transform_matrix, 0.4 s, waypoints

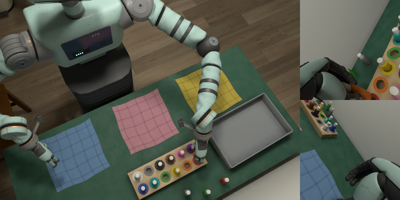R 386 -306 172, 0 0 -100, 97 26 0, 36, tips 13 15 104, 18 64 105, 3 64 105. L 625 208 149, 0 1 -100, -94 35 0, 16, tips 12 -25 104, 18 -51 105, 4 -56 105. Base. Camera 682 -45 1152, -32 17 -93, 45 89 1
right matrix: -0.260 0.966 -0.003 0.386 0.966 0.260 -0.004 -0.306 -0.003 -0.004 -1.000 0.172; gripper: 0.036; thumb: 0.013 0.015 0.104; index: 0.018 0.064 0.105; middle: 0.003 0.064 0.105
left matrix: -0.350 -0.937 0.003 0.625 -0.937 0.350 0.013 0.208 -0.013 0.002 -1.000 0.149; gripper: 0.016; thumb: 0.012 -0.025 0.104; index: 0.018 -0.051 0.105; middle: 0.004 -0.056 0.105
base: 0.000 0.000 0.000

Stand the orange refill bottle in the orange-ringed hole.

right matrix: -0.260 0.966 -0.002 0.386 0.966 0.260 -0.003 -0.307 -0.003 -0.003 -1.000 0.172; gripper: 0.037; thumb: 0.013 0.014 0.105
left matrix: -0.417 -0.909 0.009 0.644 -0.909 0.418 0.009 0.169 -0.012 -0.004 -1.000 0.116; gripper: 0.002; thumb: 0.013 -0.036 0.101; index: 0.018 -0.046 0.103; middle: 0.004 -0.052 0.104
